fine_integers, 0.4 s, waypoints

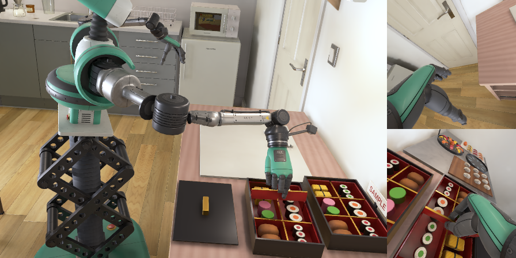R 505 -609 74, 11 -6 -99, -41 -91 1, 0, tips 16 37 125, 17 51 125, 6 45 63, -10 42 57, -22 42 51. L 423 339 211, 0 0 -100, -98 -18 0, 96, tips 15 12 123, 21 -106 124, 4 -106 125, -13 -107 122, -28 -104 102. Base. Camera -73 -1354 689, 32 85 -43, 95 -32 7
50482,-60913,7382,30270,-6499,1925,0,1604,3722,12480,1661,5140,12548,642,4496,6308,-1050,4215,5685,-2191,4173,5141,42345,33860,21109,-24068,20113,-8,9600,1506,1203,12307,2107,-10567,12423,400,-10621,12530,-1251,-10691,12154,-2810,-10440,10220,0,0,0

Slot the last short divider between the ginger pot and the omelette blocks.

50504,-61013,6807,30313,-6426,1796,0,1842,4789,12091,1711,4908,12343,643,4498,6299,-1069,4236,5659,-2141,4128,5169,42308,33847,21132,-24067,20112,-12,9600,1506,1203,12307,2107,-10567,12423,400,-10621,12530,-1251,-10690,12154,-2810,-10440,10220,-15,-13,-1
